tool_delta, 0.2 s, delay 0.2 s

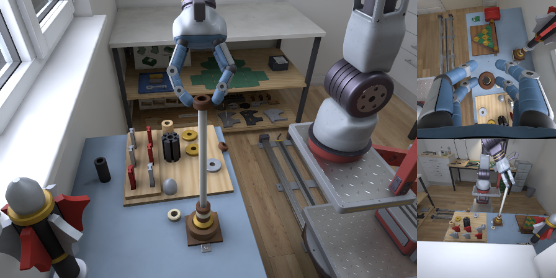R -9 274 454, 4 81 -58, -100 1 -6, 31, tips 18 -23 147, 18 24 146, -18 24 147, -18 -24 146. Base. Camera 686, 0 63 78, 100 -1 0

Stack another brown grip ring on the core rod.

R485501520500504500501t500500500i500500500m500499499r500501500 B500500500
